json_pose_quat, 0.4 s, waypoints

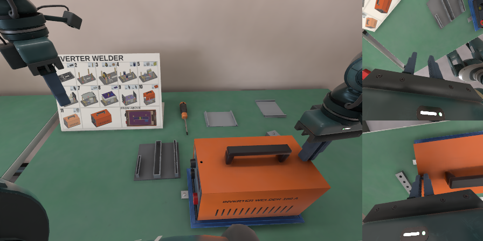R 433 -184 979, -1 0 -100, -45 89 0, 8. L 328 370 1097, -1 0 -100, -50 -87 0, 30. Base. Head 17 41. Camera 110 25 1298, 72 23 -66, 30 -95 0
{"right": {"position": [0.433, -0.184, 0.979], "rotation": [0.004, 0.231, -0.973, -0.001], "gripper": 0.008}, "left": {"position": [0.328, 0.370, 1.097], "rotation": [0.001, 0.966, -0.258, -0.004], "gripper": 0.030}, "base": [0.000, 0.000, 0.000], "head": [0.305, 0.717]}

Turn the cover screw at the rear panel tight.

{"right": {"rotation": [0.004, -0.223, -0.975, 0.001], "gripper": 0.000}, "left": {"position": [0.329, 0.370, 1.097]}}
